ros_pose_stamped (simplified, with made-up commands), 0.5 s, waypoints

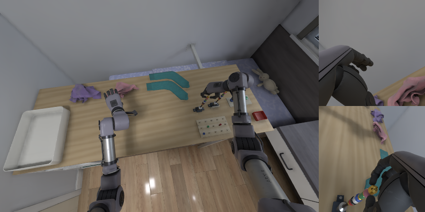R 563 -366 995, 0 -1 -100, 41 91 -1, 10, tips 15 29 108, 22 63 109, 5 44 74, -11 40 66, -27 38 59. L 606 209 1017, 52 24 -82, -80 -21 -57, 96, tips 15 12 123, 26 -105 124, 5 -106 125, -16 -106 122, -40 -102 103. Base. Camera 221 -8 1673, 43 -5 -90, -12 -99 0
right_pose: {position: {x: 0.5628, y: -0.3663, z: 0.9948}, orientation: {x: 0.211, y: 0.977, z: -0.005, w: 0.001}}
right_gripper: {position: 0.0096}
right_thumb: {thumb_x: 0.0154, thumb_y: 0.0289, thumb_z: 0.1081}
right_index: {index_x: 0.0224, index_y: 0.0635, index_z: 0.1092}
right_middle: {middle_x: 0.0050, middle_y: 0.0435, middle_z: 0.0738}
right_ring: {ring_x: -0.0113, ring_y: 0.0401, ring_z: 0.0660}
right_little: {little_x: -0.0271, little_y: 0.0379, little_z: 0.0594}
left_pose: {position: {x: 0.6063, y: 0.2090, z: 1.0173}, orientation: {x: -0.766, y: 0.569, z: -0.144, w: 0.263}}
left_gripper: {position: 0.0960}
left_thumb: {thumb_x: 0.0150, thumb_y: 0.0120, thumb_z: 0.1231}
left_index: {index_x: 0.0259, index_y: -0.1054, index_z: 0.1244}
left_middle: {middle_x: 0.0050, middle_y: -0.1062, middle_z: 0.1253}
left_ring: {ring_x: -0.0161, ring_y: -0.1063, ring_z: 0.1217}
left_little: {little_x: -0.0397, little_y: -0.1020, little_z: 0.1032}
base: {forward: 0.0000, left: 0.0000, turn_left: 0.000}

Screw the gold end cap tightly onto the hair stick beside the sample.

right_pose: {position: {x: 0.5625, y: -0.3634, z: 0.9966}, orientation: {x: -0.044, y: 0.999, z: 0.000, w: 0.000}}
right_gripper: {position: 0.0093}
right_thumb: {thumb_x: 0.0155, thumb_y: 0.0290, thumb_z: 0.1081}
right_index: {index_x: 0.0222, index_y: 0.0636, index_z: 0.1092}
right_middle: {middle_x: 0.0050, middle_y: 0.0435, middle_z: 0.0739}
right_ring: {ring_x: -0.0116, ring_y: 0.0406, ring_z: 0.0657}
right_little: {little_x: -0.0274, little_y: 0.0378, little_z: 0.0595}
left_pose: {position: {x: 0.6065, y: 0.2093, z: 1.0174}, orientation: {x: -0.766, y: 0.569, z: -0.144, w: 0.263}}
base: {forward: 0.0002, left: 0.0002, turn_left: 0.000}
